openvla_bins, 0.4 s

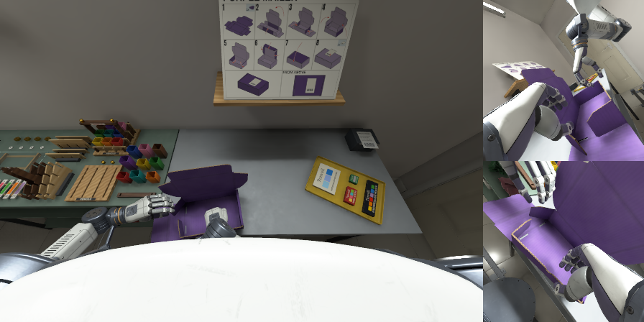R -96 255 612, 7 67 74, -35 -68 64, 33, tips 15 23 124, 21 71 125, 4 71 125, -13 71 122, -27 73 109. L -289 201 636, 68 20 70, -67 55 50, 33, tips 15 -23 124, 21 -71 126, 4 -71 125, -13 -71 121, -27 -74 109. Base. Head 0 57. Camera 1548, 0 -54 -84

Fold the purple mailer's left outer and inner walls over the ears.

125 130 130 129 126 127 86 128 128 128 128 128 128 128 128 128 128 128 128 128 128 128 127 127 125 128 128 128 88 128 128 128 128 128 128 128 128 128 128 128 128 128 128 128 128 128 128 128 128
